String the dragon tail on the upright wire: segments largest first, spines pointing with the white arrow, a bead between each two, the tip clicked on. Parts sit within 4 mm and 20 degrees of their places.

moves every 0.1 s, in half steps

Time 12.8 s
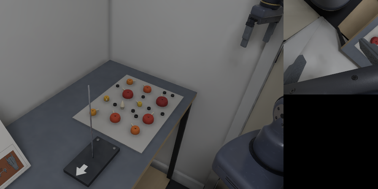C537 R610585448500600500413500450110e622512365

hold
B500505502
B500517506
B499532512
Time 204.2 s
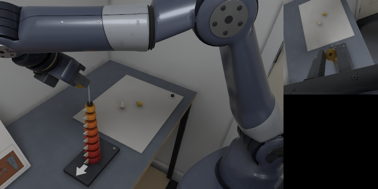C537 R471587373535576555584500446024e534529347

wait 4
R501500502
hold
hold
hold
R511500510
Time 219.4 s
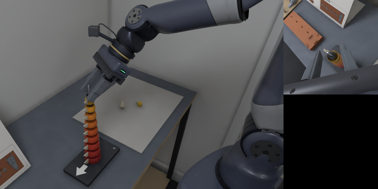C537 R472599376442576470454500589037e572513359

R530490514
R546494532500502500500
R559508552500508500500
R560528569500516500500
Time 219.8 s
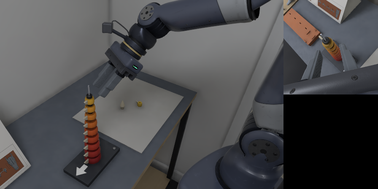C537 R482599383441576472457500590037e577512358

R552546578500524500500
R542560582500528500500
R535564582500530500500
R535568585500532500500
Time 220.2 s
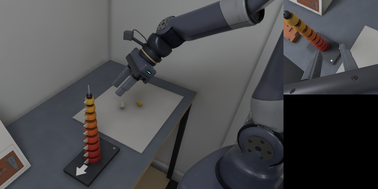C537 R492611400436575484475500597037e575513363

R536570584500532500500
R535570582502532499500
R534568583502532499500
R534566583502532499500
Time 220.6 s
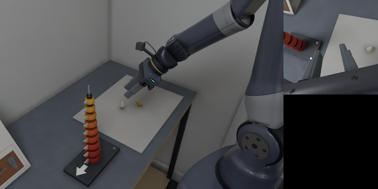C537 R499624416434575497496500600037e570517375

R534568580500532500500
R534568580500532500500
R536568584502532499500
R534562580503528501500
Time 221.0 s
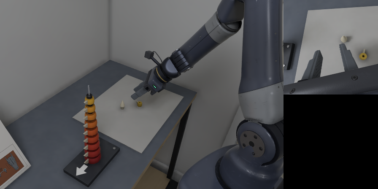C537 R507641436436575515523501597037e565523390

R534560580503524501500
R528550567502516499500
R522536550
R515520531500502500500
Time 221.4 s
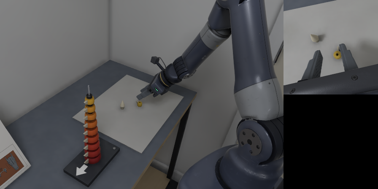C537 R514653451438576523534500594037e564532404

R507506512
hold
hold
hold
hold
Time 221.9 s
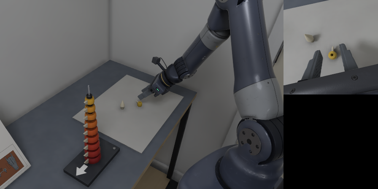C537 R515654453438575523535500594037e564533405

R499498498
hold
hold
hold
R496512498500504500500
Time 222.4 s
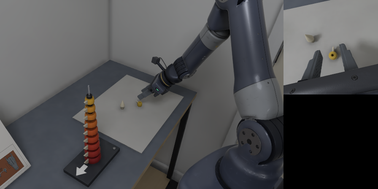C537 R515654453438575523535500594037e564533405

R493526497500508500500
R492538498500508500500
R493542500501508502500
R494540499501506502500
